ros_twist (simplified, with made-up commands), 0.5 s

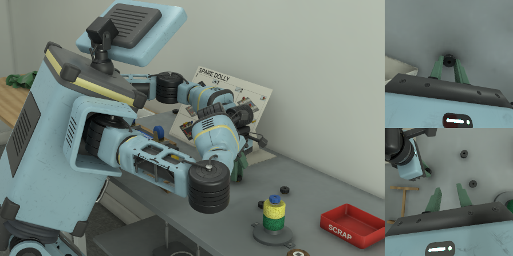R 467 -217 132, 52 24 -82, 42 -91 0, 38. L 531 -87 19, 0 0 -100, -86 -51 0, 27. Base. Camera -228 -1584 809, 35 87 -35, 93 -37 0

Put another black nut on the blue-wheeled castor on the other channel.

right_twist: {linear: {x: 0.056, y: -0.002, z: -0.021}, angular: {x: -0.09, y: 0.18, z: 0.03}}
right_gripper: {position: 0.048}
left_twist: {linear: {x: -0.004, y: 0.011, z: 0.044}, angular: {x: 0.00, y: 0.00, z: 0.00}}
left_gripper: {position: 0.000}
cmd_vel: {linear: {x: 0.000, y: 0.000}, angular: {z: 0.000}}
